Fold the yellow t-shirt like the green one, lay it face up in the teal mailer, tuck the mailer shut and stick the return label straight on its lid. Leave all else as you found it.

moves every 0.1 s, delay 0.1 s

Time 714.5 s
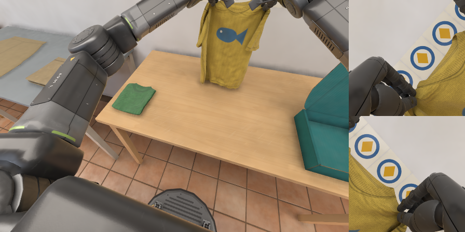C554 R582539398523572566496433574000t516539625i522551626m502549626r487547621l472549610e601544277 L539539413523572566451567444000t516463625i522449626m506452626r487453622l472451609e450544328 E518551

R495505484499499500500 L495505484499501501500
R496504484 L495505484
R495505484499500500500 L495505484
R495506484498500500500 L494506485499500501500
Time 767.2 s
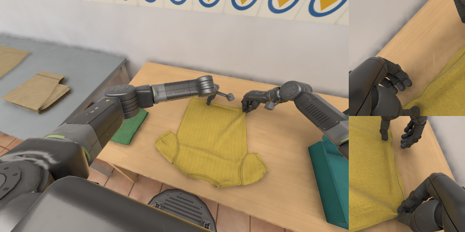C554 R588633353500600500442500582000t514539625i521549625m505550626r488547622l472549609e614576259 L547633371504599510449511414036t515479624i521428625m504428625r488428622l472426609e457580321 E518551

hold
L499492501503500499500
L500486503505500499500
L499481502505502499500
L498480499503504500500
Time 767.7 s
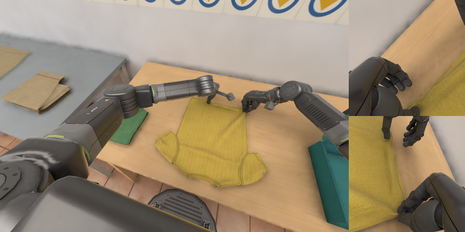C554 R588633353500600500442500582000t514539625i521549625m505550626r488547622l472549609e614576259 L547630372505599514449515415036t515479624i521428625m504428625r488428622l472426609e456579322 E518551

L495478494501507501500
L493477488500508502500
L491477483499509502500
L490478480499510502500e482486505
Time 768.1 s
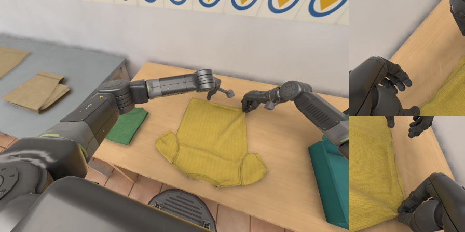C554 R588633353500600500442500582000t514539625i521549625m505550626r488547622l472549609e614576259 L545621369505599516441515421036t515479624i521428625m504428625r488428622l472426609e450575324 E518551

L489482478498510502500
L490488477498511502500
L492493475497511501500
L494495473497512501500
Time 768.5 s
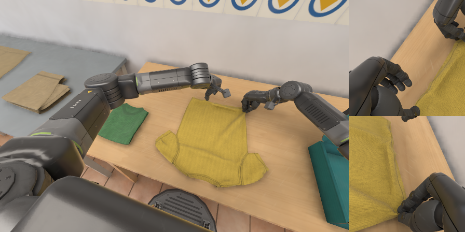C554 R588633353500600500442500582000t514539625i521549625m505550626r488547622l472549609e614576259 L542615360504599513429512431036t515479624i521428625m504428625r488428622l472426609e443572325 E518551

L496496469497512502500
L498496465497513502500
L500496462497513502500e495495501
L502497461496513502500
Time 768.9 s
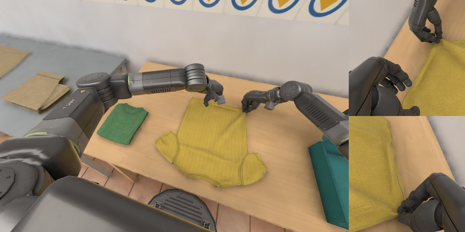C554 R588633353500600500442500582000t514539625i521549625m505550626r488547622l472549609e614576259 L540613347504600508417508444036t515479624i521428625m504428625r488428622l472426609e439571325 E518551

L504497461496513502500
L506497460497514502500
L507498462497514502500
L509498463497513502500
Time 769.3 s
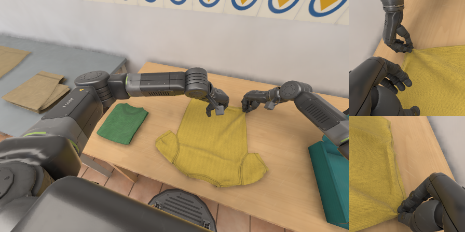C554 R588633353500600500442500582000t514539625i521549625m505550626r488547622l472549609e614576259 L542612330502600503408503461036t515479624i521428625m504428625r488428622l472426609e441570325 E518551

L510499466498511502500
L512500467499509501500
L514501469499507500500
L517501468499507500500e521501499
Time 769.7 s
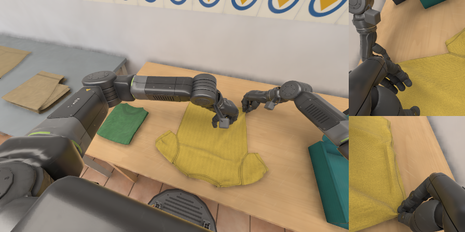C554 R588633353500600500442500582000t514539625i521549625m505550626r488547622l472549609e614576259 L547613317500600501403500475036t515479624i521428625m504428625r488428622l472426609e447571325 E518551

L519501469500507500500e524500499
L521502469500506500500
L521504470500506500500
L522503471500506500500
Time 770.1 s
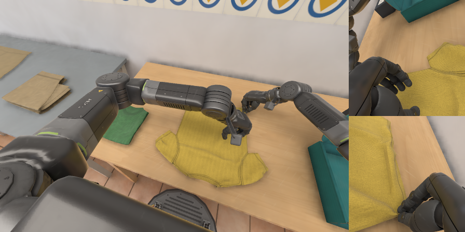C554 R588633353500600500442500582000t514539625i521549625m505550626r488547622l472549609e614576259 L556614304500600500401500485036t515479624i521428625m504428625r488428622l472426609e458572324 E518551

L522504474500506499500
L522505475500506499500
L521505477500506500500
L521504479500505500500
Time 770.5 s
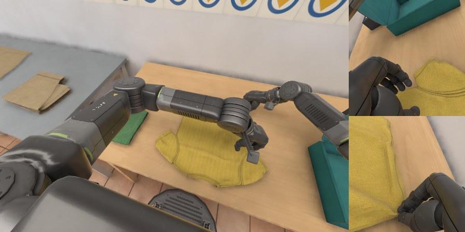C554 R588633353500600500442500582000t514539625i521549625m505550626r488547622l472549609e614576259 L565616293500600500400500493036t515479624i521428625m504428625r488428622l472426609e469574321 E518551

L520505482500503499500
L519507484500502499500
L517509486500502500500e520503491
L516510487500502500500e518502491
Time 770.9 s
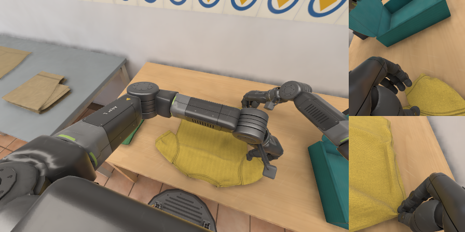C554 R588633354500600500442500582000t514539625i521549625m505550626r488547622l472549609e613576259 L574619286500600500400500498036t515479624i521428625m504428625r488428622l472426609e478576317 E518551

L515510488
L514511489500501499500
L513510490
L511509492
